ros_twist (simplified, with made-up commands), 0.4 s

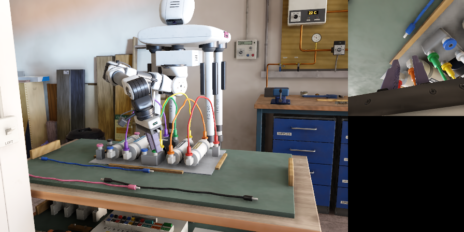R 772 105 112, -24 15 -96, -63 -78 3, 26. Base. Camera 1785 527 429, -93 -32 -18, -32 95 -2

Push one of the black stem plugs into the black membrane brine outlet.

twist: {linear: {x: 0.054, y: -0.037, z: -0.017}, angular: {x: -0.46, y: -0.43, z: -0.37}}
gripper: {position: 0.026}
cmd_vel: {linear: {x: 0.000, y: 0.000}, angular: {z: 0.000}}
